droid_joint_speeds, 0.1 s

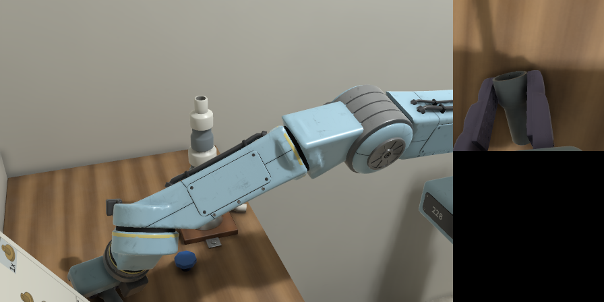R joints -11 73 -16 40 -33 64 -110, 820 -11 20, 27 -44 -86, -93 -34 -12, 27. Torso joints 462. Base. Camera 825 607 625, -25 -81 -52, -95 30 0

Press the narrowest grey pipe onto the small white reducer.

[0.21, -0.35, 0.24, 0.20, 0.24, 0.04, -0.11, 0.76, 0.000, 0.000, 0.000, 0.00]
